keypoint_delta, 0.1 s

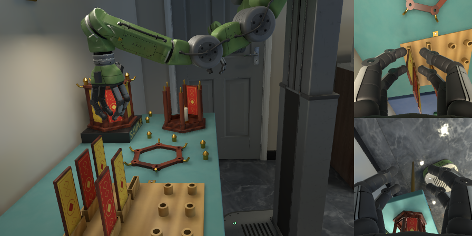R 228 263 1692, 0 100 0, 91 0 -41, 51, tips 18 -33 147, 18 33 147, -18 32 146, -18 -32 146. L -211 229 780, 1 100 1, 94 0 -34, 21, tips 18 18 147, 18 -18 146, -18 -18 147, -18 18 147. Base. Camera 455, -2 31 95, 100 6 0

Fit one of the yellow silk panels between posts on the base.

R500500500t500499500i500500500m500500500r500500500 L475503450504499504491499492t500500500i500500500m500500500r500500500
